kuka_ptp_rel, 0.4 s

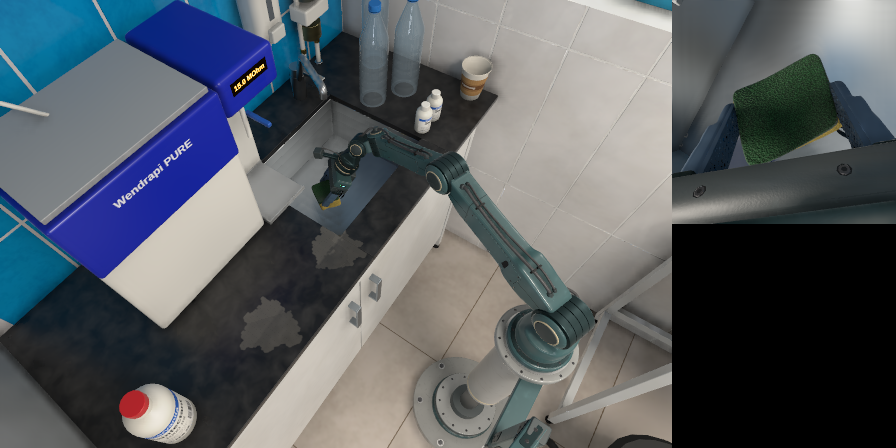R joints 19 70 52 -34 38 145, 684 -103 831, 37 33 -87, 66 -75 -1, 77. Camera 148 461 1905, 35 -39 -85, -80 -60 -6

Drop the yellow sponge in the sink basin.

PTP_REL {A1 -1.91, A2 10.60, A3 -12.88, A4 4.26, A5 2.73, A6 3.32}
GRIP(76.0)
